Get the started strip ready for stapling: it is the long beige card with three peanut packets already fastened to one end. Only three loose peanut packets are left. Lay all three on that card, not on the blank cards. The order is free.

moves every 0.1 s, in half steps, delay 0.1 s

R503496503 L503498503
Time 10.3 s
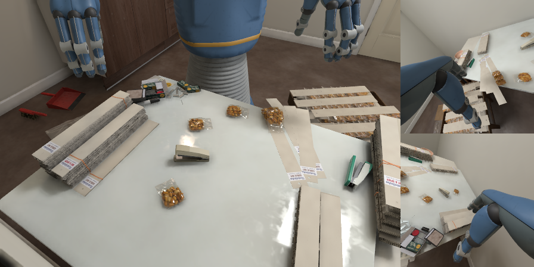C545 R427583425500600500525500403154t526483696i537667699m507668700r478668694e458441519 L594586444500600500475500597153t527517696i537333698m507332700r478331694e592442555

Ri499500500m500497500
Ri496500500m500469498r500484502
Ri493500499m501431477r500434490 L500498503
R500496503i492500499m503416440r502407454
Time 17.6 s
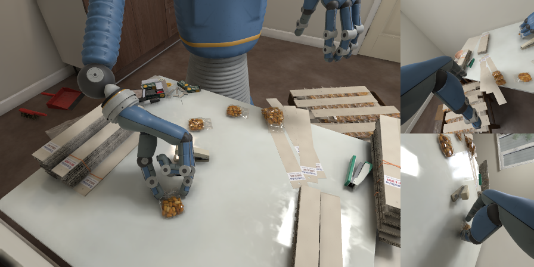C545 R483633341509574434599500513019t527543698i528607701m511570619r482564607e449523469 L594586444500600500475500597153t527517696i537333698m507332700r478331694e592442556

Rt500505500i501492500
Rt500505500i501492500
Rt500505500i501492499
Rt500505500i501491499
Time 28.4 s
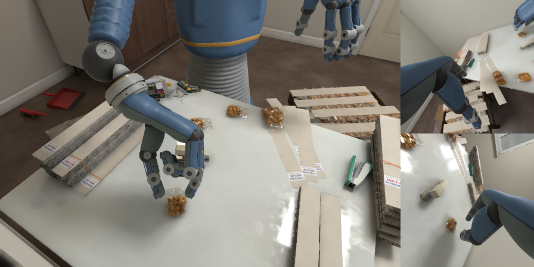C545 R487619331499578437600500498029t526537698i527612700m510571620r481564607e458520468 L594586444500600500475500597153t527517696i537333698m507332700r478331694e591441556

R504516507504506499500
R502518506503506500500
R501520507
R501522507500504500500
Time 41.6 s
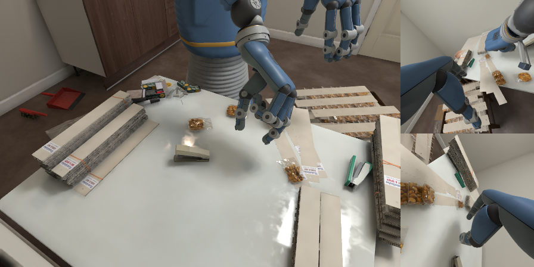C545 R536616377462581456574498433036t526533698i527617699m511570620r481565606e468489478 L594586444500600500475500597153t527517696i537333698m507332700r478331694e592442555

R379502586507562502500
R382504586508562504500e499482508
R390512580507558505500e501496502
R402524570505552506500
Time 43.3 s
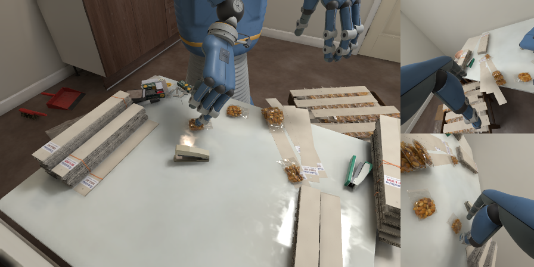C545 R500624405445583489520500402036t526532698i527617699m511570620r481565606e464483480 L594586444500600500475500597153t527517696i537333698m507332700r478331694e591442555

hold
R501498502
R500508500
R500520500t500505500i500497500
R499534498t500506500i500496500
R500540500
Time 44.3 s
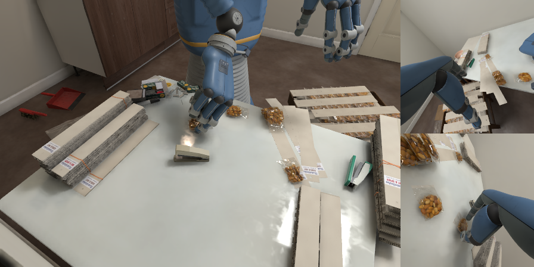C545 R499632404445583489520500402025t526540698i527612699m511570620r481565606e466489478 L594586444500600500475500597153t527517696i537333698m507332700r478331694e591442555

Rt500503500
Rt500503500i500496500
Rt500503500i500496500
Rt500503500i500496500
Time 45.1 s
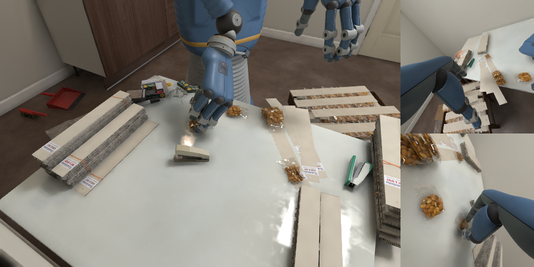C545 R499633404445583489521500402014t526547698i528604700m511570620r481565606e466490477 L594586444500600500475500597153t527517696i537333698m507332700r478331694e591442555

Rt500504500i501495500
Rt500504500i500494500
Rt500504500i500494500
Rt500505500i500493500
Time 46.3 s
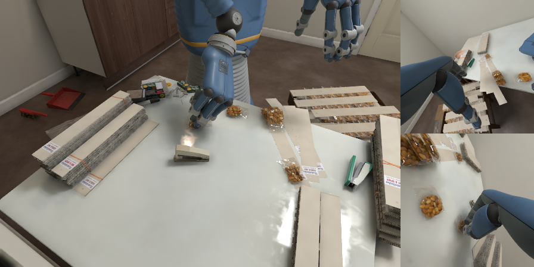C545 R499631404445583488521500402000t526559699i530586701m511570620r481565606e466489478 L594586444500600500475500597153t527517696i537333698m507332700r478331694e591442555

R501438502t501504499e486474511
R501434502t501508498i501491498m500500498r500500498e485474513
R501442502t501512496i502489496m500499495r500500495
R498456501t501513496i502487496m500499495
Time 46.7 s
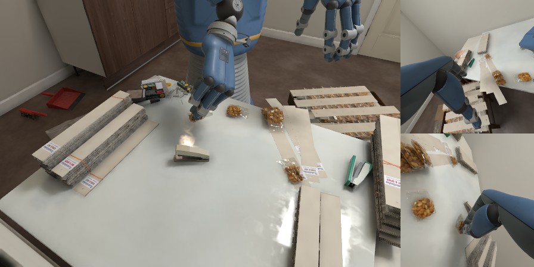C545 R500621404445583488521500402000t526559699i530585701m511570619r481565605e463483480 L594586444500600500475500597153t527517696i537333698m507332700r478331694e592442555

R501474502i502487496m500499495r500500495
Rm500500495r500500495
Rm500500495
Rt501515496m500500495r500501496
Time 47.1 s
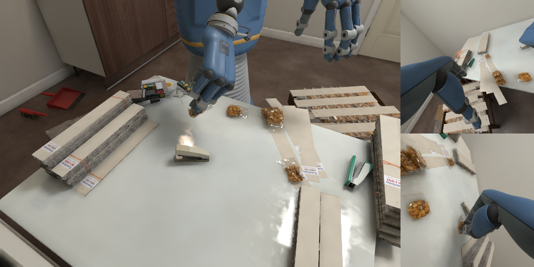C545 R500617404445583489521500402000t527558699i531583700m511569612r481565598e462480482 L594586444500600500475500597153t527517696i537333698m507332700r478331694e592442555

Rm500500495r500501496
Rm500500495r500501496
Rm500500495r500501496
Rm500501497r500502497
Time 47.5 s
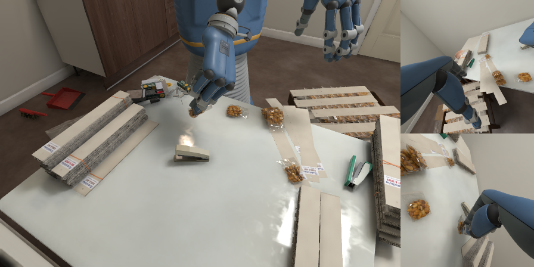C545 R500617404445583489520500402000t527557699i531583700m511569605r481566593e462480482 L594586444500600500475500597153t527517696i537333698m507332700r478331694e592442555

R503494503m500502498r500502498
Ri502489497m500502498r500502498
hold
Rm500501499
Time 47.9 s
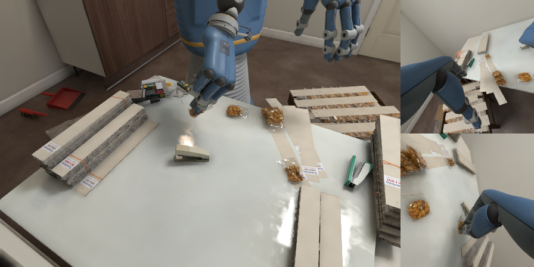C545 R500617404445583489521500402000t527558699i531584700m511571602r481569590e462480482 L594586444500600500475500597153t527517696i537333698m507332700r478331694e591442555

R500496503
hold
hold
hold
hold
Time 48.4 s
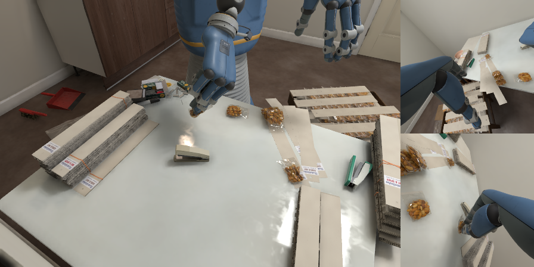C545 R500617404445583489521500402000t527558699i531584701m511572601r481569590e462479482 L594586444500600500475500597153t527517696i537333698m507332700r478331694e592442555

hold
hold
hold
R507496499500498500500
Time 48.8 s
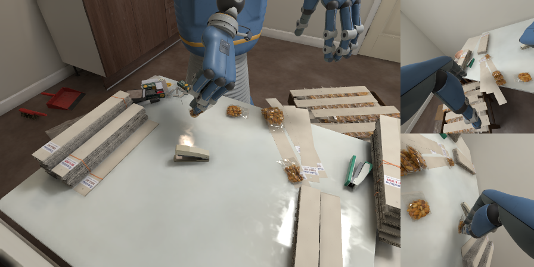C545 R500617404445583489521500402000t527558699i531584700m511572601r481569590e462479482 L594586444500600500475500597153t527517696i537333698m507332700r478331694e592442555

R515496496500492500500
R537494488500478500500
R560494479500464500500
R584494467500448500500
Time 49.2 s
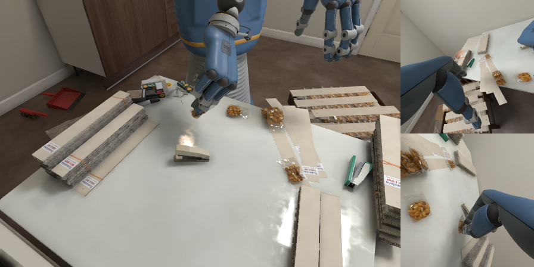C545 R502617403446583486525500403000t527558699i531584700m511572601r481569590e462480482 L594586444500600500475500597153t527517696i537333698m507332700r478331694e591442555

R598496462499440498500
R604496457499434498500
R605496455497432497500e488532482
R605494455497430497500e486536480
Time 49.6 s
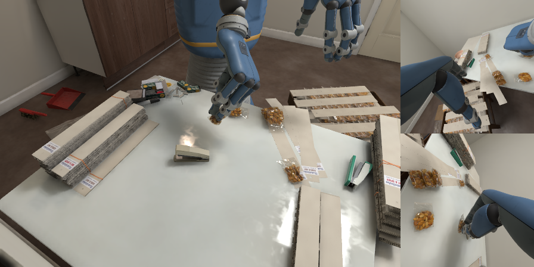C545 R518617395452582470556501417000t527558699i531584700m511572601r481569590e464481482 L594586444500600500475500597153t527517696i537333698m507332700r478331694e591442555

R604494454499430496500e488540479
R603494452499430496500e498542478
R602494451499430496500e514546479
R602496451499430496500
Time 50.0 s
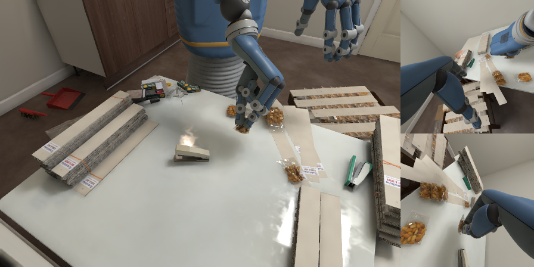C545 R537617386468583453584502447000t527558699i531584701m511572601r481569590e464484480 L594586444500600500475500597153t527517696i537333698m507332700r478331694e591442555

R600500449499432496500
R597512452499436496500
R589522454498442494500
R566540467497454497500
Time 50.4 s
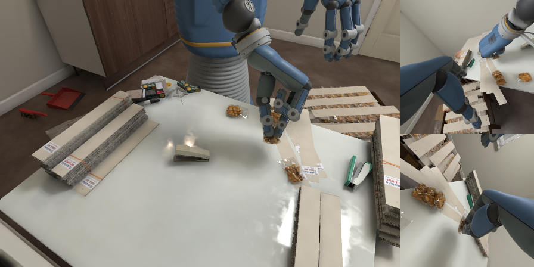C545 R556618375490583446599502485000t527558699i531584701m511572601r481569590e475490478 L594586444500600500475500597153t527517696i537333698m507332700r478331694e591442555

R542552479496470495500
R521554491
R509548498496494495500
R503532500497498497500
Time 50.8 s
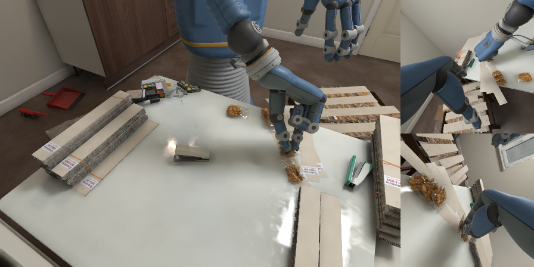C545 R566627370503584445600501507000t527558699i531584701m511572601r481569590e480505474 L594586444500600500475500597153t527517696i537333698m507332700r478331694e591442556

R498518501t500514496
Rt500506497i500498499m500499504r500498504
Rt500491499i498515501m500497511r500496510
Rt500481499i498518499m500499511r500499511
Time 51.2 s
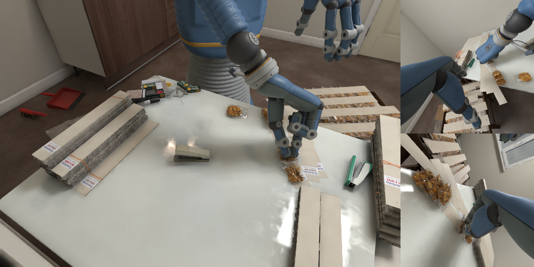C545 R567631370504583444600500508000t527558699i531584701m511572602r481568591e478510472 L594586444500600500475500597153t527517696i537333698m507332700r478331694e591442556

Rt500478500i497528500m500500510r500497511
Rt500482499i498518499m500500504r500499508
Rt500489499i499509500m500500504
Rt500498500m499500504
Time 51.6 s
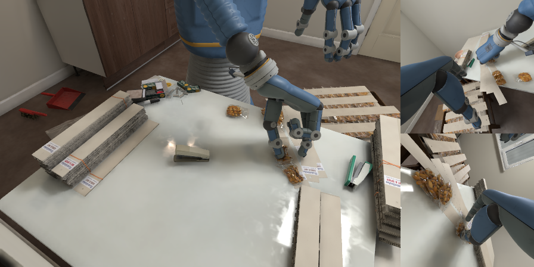C545 R567632370504583444600500508027t527538698i528610700m511570615r481564605e478510472 L594586444500600500475500597153t527517696i537333698m507332700r478331694e591442556

Rt500503501
Rt500505501m500500503
hold
hold
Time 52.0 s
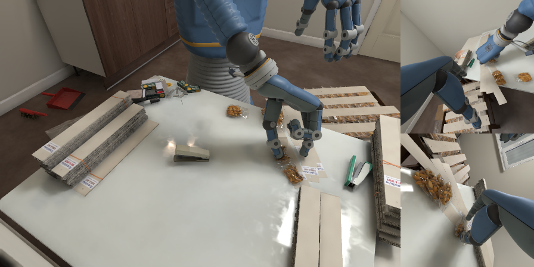C545 R567631370504583444600500508029t527537698i528612700m511570619r481565607e478510472 L594586444500600500475500597153t527517696i537333698m507332700r478331694e591442556

hold
Rt500499500i499500500
R500488503t500494500i499505500
R498474504
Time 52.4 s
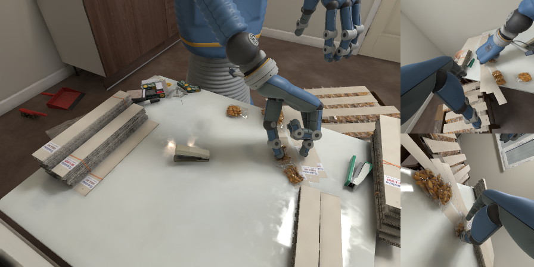C545 R567631370504583444600500508027t527538698i528612700m511570620r481565607e478510472 L594586444500600500475500597153t527517696i537333698m507332700r478331694e591442556

R496448508500498500500
R488428517500492500500e506456513
R466424543504476502500e479446512
R441436574507460502500e452450508
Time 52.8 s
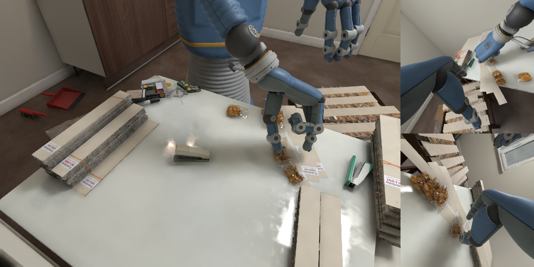C545 R566625371505583444600500510035t526532698i527617700m511570620r481565607e477504473 L594586444500600500475500597153t527517696i537333698m507332700r478331694e592442556

R420462599511446504500
R409484610513438503500
R407498614513434507500
R406500616513432507500
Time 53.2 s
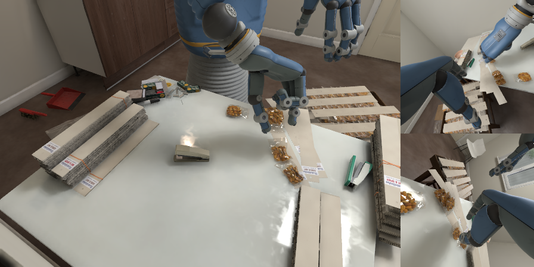C545 R556616386520584450593501538035t526532698i527617700m511570620r481565607e463494475 L594586444500600500475500597153t527517696i537333698m507332700r478331694e592442555

R410502617513432510500e479506496
R410508615513432510500e492510496
R418520608512436511500
R426532596510442512500
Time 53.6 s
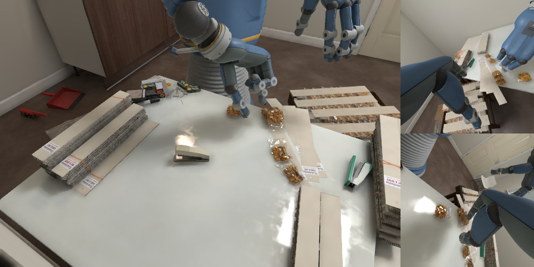C545 R541617407535587465570501572036t526532698i527617700m511570620r481565607e453491477 L594586444500600500475500597153t527517696i537333698m507332700r478331694e592442555

R447534571509460511500
R470528542506476508500
hold
R496504508
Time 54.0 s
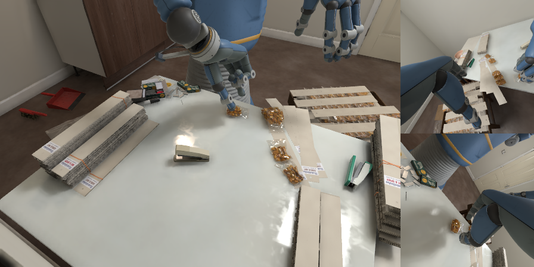C545 R531622421539590478547501588036t527532698i527617700m511570620r481565607e452492476 L594586444500600500475500597153t527517696i537333698m507332700r478331694e592442555

hold
R500498503
R500498503501500502500
hold
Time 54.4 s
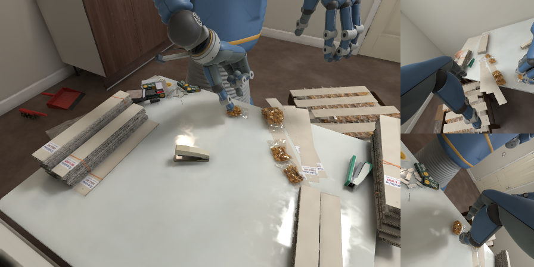C545 R530623422538590480546500589036t527532698i527617700m511570620r481565607e453493476 L594586444500600500475500597153t527517696i537333698m507332700r478331694e591442555

hold
R501510502
R501522502t500507500i500494500
R501538502t500508500
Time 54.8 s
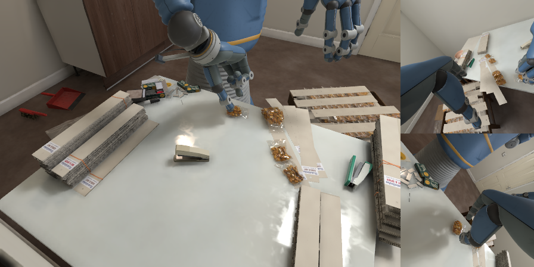C545 R530624422537591481546500589036t527532698i527617700m511570620r481565607e453494476 L594586444500600500475500597153t527517696i537333698m507332700r478331694e591442555

R501542502t500507500i500494500
R500534500t500506500i501493500
R500522503t500505500i501494500
R500508503t500505500i501493500
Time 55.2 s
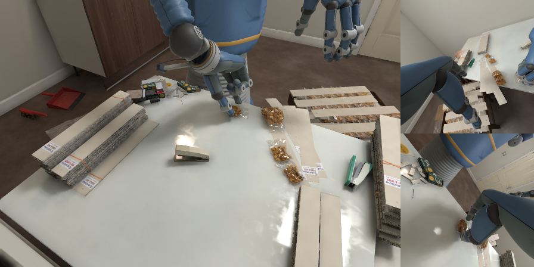C545 R530631422537591481546500589023t527541698i528610700m511570620r481565607e454499474 L594586444500600500475500597153t527517696i537333698m507332700r478331694e591442555

Rt500505500i501494500
Rt500505500i501493500
Rt500505500i501493500
Rt500506499i501492499
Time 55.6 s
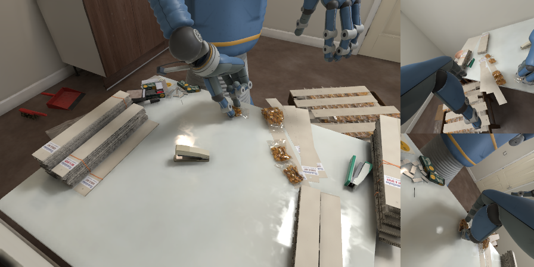C545 R530632422538591481546500589015t527546698i529603701m511570620r481565607e454500473 L594586444500600500475500597153t527517696i537333698m507332700r478331694e591442555

Rt500506499i501491499
Rt500506499i501492499
Ri501493500
Rt500504500i501493500
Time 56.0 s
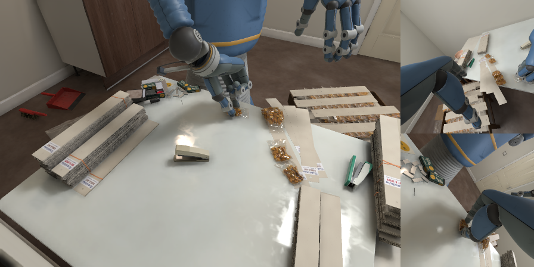C545 R530632422538591481546500589006t526552698i529597701m511570620r481565607e454500473 L594586444500600500475500597153t527517696i537333698m507332700r478331694e592442555

Rt500504500i501492499
Rt500504500i501490499
Rt500505500i501491499
Rt500506500i501491499
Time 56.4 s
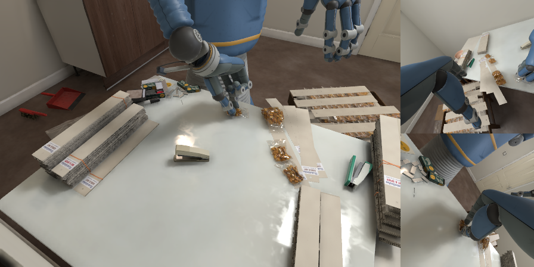C545 R530632422538591481546500589000t526555698i529591701m511570620r481565607e454500473 L594586444500600500475500597153t527517696i537333698m507332700r478331694e592442555

Rt500506500i501491498
Rt501507500i501495499
Rt501504499i501495499
Rt501508498i501492498m500500498r500500498
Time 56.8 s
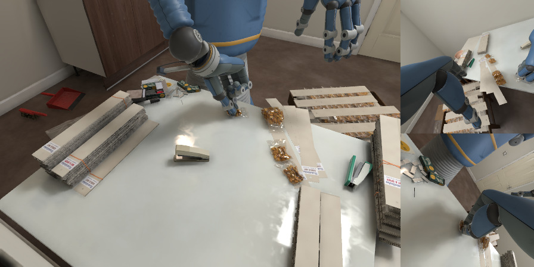C545 R530632422538591481546500589000t526558699i530586701m511570620r481565607e454500473 L594586444500600500475500597153t527517696i537333698m507332700r478331694e592442555

Rt501511496i502488496m500499495r500500495
R500494503t501512496i502486495m500499495
R500486503i502488496m500499495r500500495
R500468503m500500495r500500495
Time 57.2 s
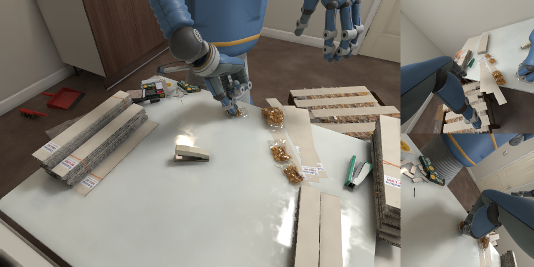C545 R530632422538591481546500589000t526557699i531583700m511569616r481565602e454500473 L594586444500600500475500597153t527517696i537333698m507332700r478331694e592442555

R503450503m500500495r500501495e509482505
R503436503t502515496m500500495r500501496e510472510
R503434503m500500495r500501496
R500444503m500500495r500501496
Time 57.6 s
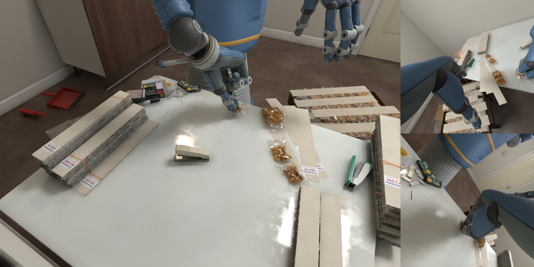C545 R530625422538591480546500589000t525556699i531583700m511569609r481566596e453495475 L594586444500600500475500597153t527517696i537333698m507332700r478331694e591441555

R501458502m500500495r500501496
R501474502m500501497r500502497
Rm500502498r500502498
Rm500502498
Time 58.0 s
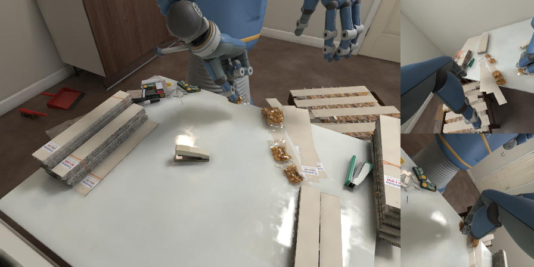C545 R530618422537591480546500589000t525556699i531583700m511569603r481567591e453490477 L594586444500600500475500597153t527517696i537333698m507332700r478331694e591442555

Rm500502498r500501499
hold
hold
R506494498500506500500
R515494493500514500500
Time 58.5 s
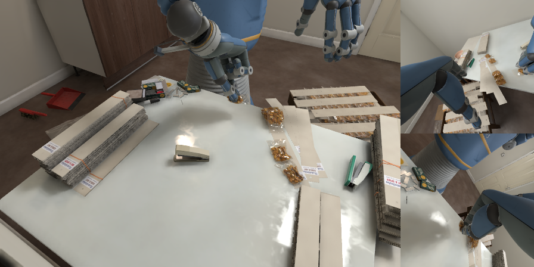C545 R530617422537591481546500589000t525556699i531583700m511572601r481569590e453490477 L594586444500600500475500597153t527517696i537333698m507332700r478331694e591442555

R534492478500530500500
R553492467500548500500
R569492454497562500500
R576494451497570500500e532488505
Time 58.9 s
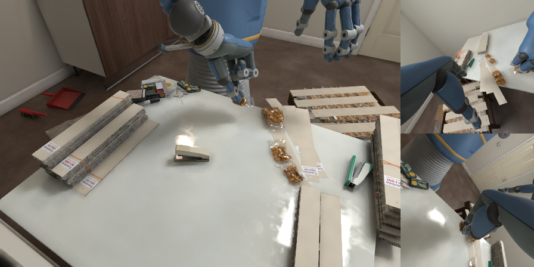C545 R535617418534591476559500581000t525556699i531583700m511572601r481569590e454489478 L594586444500600500475500597153t527517696i537333698m507332700r478331694e591442555

R578494447497572500500e542490504
R579496446499572498500e549494504
R580496443496572498500e555500501
R580500443496572498500e568504501
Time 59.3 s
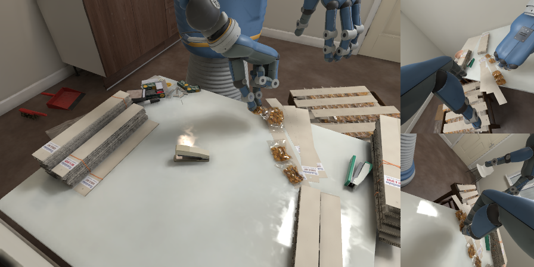C545 R547617407519591464588501548000t525556699i531583700m511572601r481569590e461485479 L594586444500600500475500597153t527517696i537333698m507332700r478331694e592442555

R580510443496570498500i502489497e577516499
R577522445496566498500e587530496
R563540457495554497500e574546489
R546550468493540498500e553558483
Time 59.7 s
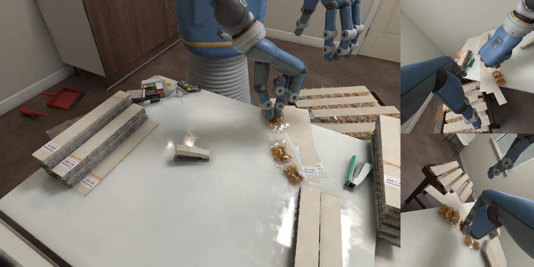C545 R560619396502592460600501507000t524557699i531584700m511572601r481569590e475485481 L594586444500600500475500597153t527517696i537333698m507332700r478331694e591442555

R524554485494522499500e518564475
R511546494e492562471
R501532502e483550475
R500518503e485538481
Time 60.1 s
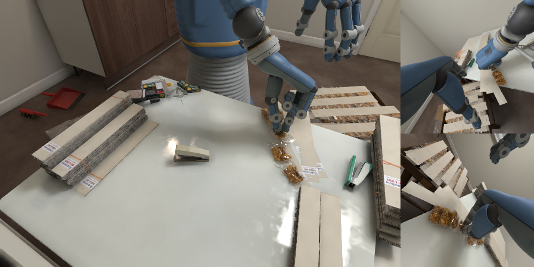C545 R566629392493591459599502488000t524557699i531584700m511572601r481569590e483492479 L594586444500600500475500597153t527517696i537333698m507332700r478331694e591442555

Rt503506498i500498499m500499504r500498504e493528488
Rt503492499i498515500m500497511r500496510e502520493
Rt502482500i496526501m500501513r500498509
Rt501480500i496528500m500500514r500497511
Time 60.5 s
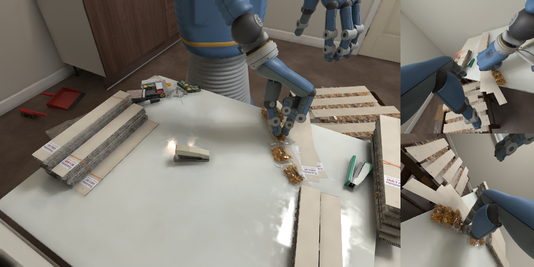C545 R566631392494591458599501488000t525557698i531586700m511570606r481567595e479495477 L594586444500600500475500597153t527517696i537333698m507332700r478331694e591442555

Rt500488500i498515499m500498506r500499508
Rm500499504
hold
hold
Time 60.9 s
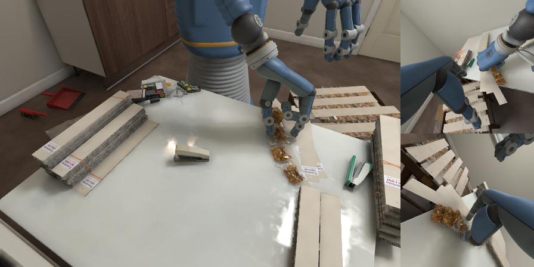C545 R566631392495591458599501488026t526538698i527611700m511569618r481565606e479495477 L594586444500600500475500597153t527517696i537333698m507332700r478331694e592442555

hold
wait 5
R497498503
hold
hold
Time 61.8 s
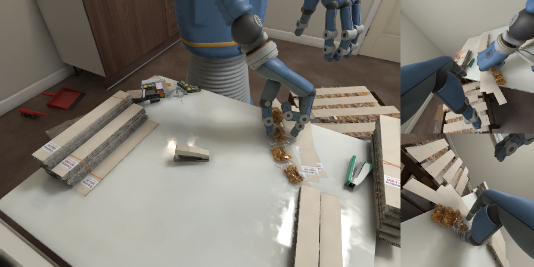C545 R566631392495591458599501488028t526538698i527612700m511570619r481565606e479495477 L594586444500600500475500597153t527517696i537333698m507332700r478331694e592442555

hold
hold
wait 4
R500486503t500496500i499503500e520502502
R500476503e521492506
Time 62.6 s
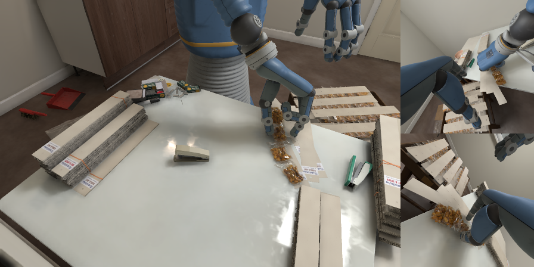C545 R565631392495591458599501488028t526538698i527612700m511570619r481565606e479495477 L594586444500600500475500597153t527517696i537333698m507332700r478331694e592442555

R500460500499498498500t500493500i499507500e519482510
R497454497499496498500
R495454484497492497500t500496500
R489464468495490497500
